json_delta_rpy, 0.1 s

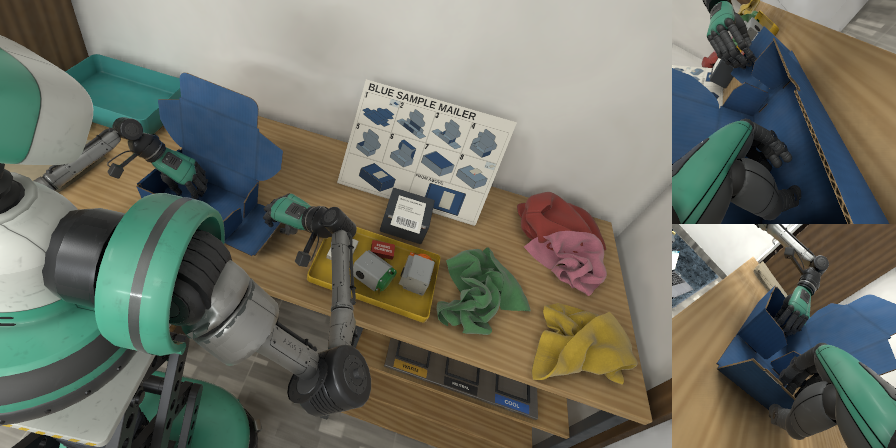R 438 -247 54, 35 25 -90, 24 91 35, 18, tips 15 30 124, 21 63 125, 4 63 125, -12 63 122, -28 65 109. L 509 20 20, 21 -2 -98, 11 99 0, 30, tips 15 -24 124, 21 -69 126, 4 -70 125, -13 -70 122, -27 -72 109. Base. Camera -229 -397 854, 67 1 -75, 17 -98 14

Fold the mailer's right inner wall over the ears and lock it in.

{"right": {"grip": 0.00, "thumb": {"thumb_x": -0.8, "thumb_y": -1.2, "thumb_z": 0.4}, "index": {"index_x": 0.0, "index_y": -1.0, "index_z": 0.3}, "middle": {"middle_x": 0.0, "middle_y": -1.9, "middle_z": 0.0}, "little": {"little_x": 0.0, "little_y": -1.2, "little_z": 0.0}}, "left": {"grip": 0.35}}
